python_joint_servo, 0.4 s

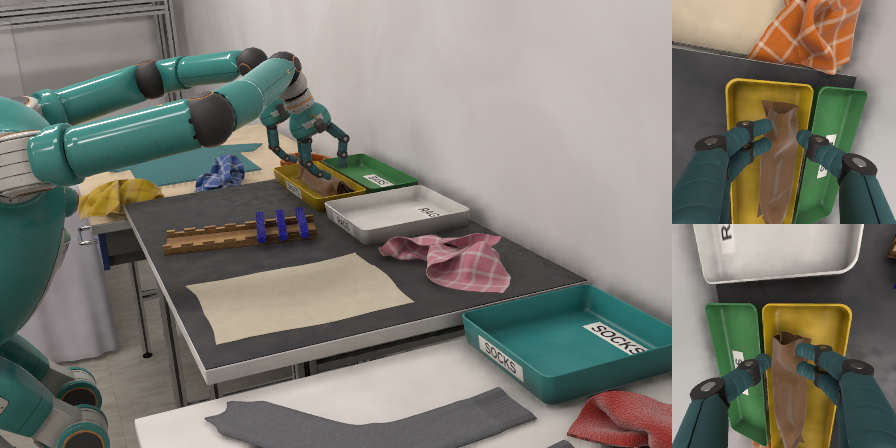R joints 122 51 -72 74 79 -83 -131, 699 -122 82, 38 1 -93, -92 -3 -38, 27, tips 0 -23 145, 12 21 147, -12 21 146. L joints 124 47 -76 73 80 -83 -124, 695 94 76, 38 1 -93, 93 3 38, 26, tips 0 23 146, 12 -21 147, -12 -21 146. Torso joints 327. Base. Camera 115 -1749 498, 32 90 -30, 93 -36 -8
right.servo_j([2.134, 0.890, -1.259, 1.296, 1.386, -1.447, -2.282])
right.gripper.move(0.027)
right.move_thumb(0.000, -0.023, 0.145)
right.move_index(0.012, 0.021, 0.147)
right.move_middle(-0.012, 0.021, 0.146)
left.servo_j([2.173, 0.825, -1.318, 1.274, 1.391, -1.441, -2.160])
left.gripper.move(0.026)
left.move_thumb(0.000, 0.023, 0.146)
left.move_index(0.012, -0.021, 0.147)
left.move_middle(-0.012, -0.021, 0.146)
torso.move(0.327)
base.move(0.000, 0.000, 0.000)

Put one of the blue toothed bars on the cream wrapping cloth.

right.servo_j([2.187, 0.903, -1.228, 1.285, 1.416, -1.516, -2.303])
right.move_index(0.012, 0.021, 0.146)
left.servo_j([2.224, 0.841, -1.286, 1.268, 1.421, -1.509, -2.182])
left.gripper.move(0.027)
left.move_thumb(0.000, 0.023, 0.145)
left.move_index(0.012, -0.021, 0.146)
